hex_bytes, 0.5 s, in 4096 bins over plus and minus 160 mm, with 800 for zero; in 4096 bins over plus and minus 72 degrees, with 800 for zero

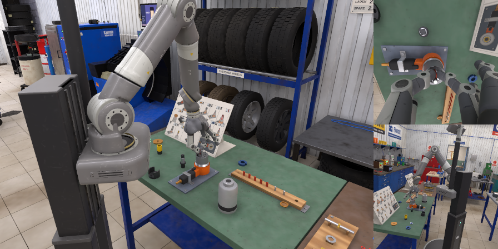R 46 622 1118, 14 99 4, 72 -13 69, 0, tips 0 -12 176, 30 95 176, 0 11 178, -30 95 177. Base. Camera 752, -1 40 91, 100 2 0

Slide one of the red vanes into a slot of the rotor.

800800800800800800E9A80079A80680090277380084D804800901766800800800
